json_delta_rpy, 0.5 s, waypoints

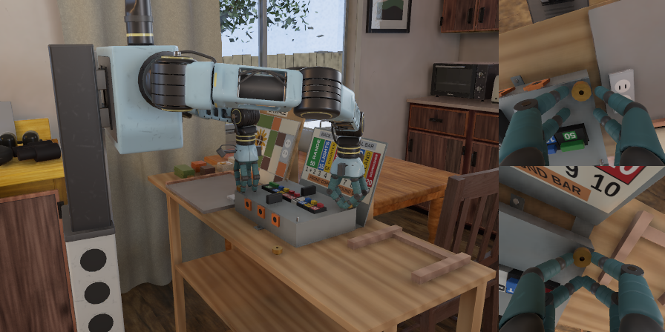R 548 -156 79, 0 0 -100, 51 -86 0, 18, tips 18 -17 130, 19 18 130, -19 5 126, -19 -4 125. L 371 119 79, 0 0 -100, 13 99 0, 34, tips 18 25 131, 19 -25 131, -19 -25 131, -19 25 131. Base. Camera -147 -1078 497, 39 88 -26, 91 -41 -2

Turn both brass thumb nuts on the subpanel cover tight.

{"right": {"position": {"x": -0.8, "y": 1.3, "z": 1.8}, "rotation": {"roll": 0.1, "pitch": -0.1, "yaw": -0.1}, "grip": 0.03, "thumb": {"thumb_x": 1.6, "thumb_y": 27.1, "thumb_z": -14.1}, "index": {"index_x": -4.0, "index_y": -42.1, "index_z": -32.0}, "middle": {"middle_x": 0.0, "middle_y": -27.7, "middle_z": -21.2}, "ring": {"ring_x": 0.0, "ring_y": 26.2, "ring_z": -21.0}}, "left": {"position": {"x": -0.7, "y": -0.3, "z": 0.8}, "grip": 0.06, "thumb": {"thumb_x": 0.0, "thumb_y": -8.1, "thumb_z": 0.2}, "index": {"index_x": 0.0, "index_y": 10.5, "index_z": 0.1}, "middle": {"middle_x": 0.0, "middle_y": 10.6, "middle_z": 0.1}, "ring": {"ring_x": 0.0, "ring_y": -10.5, "ring_z": 0.1}}, "base": {"forward": 0.1, "left": 0.0, "turn_left": 0.1}}
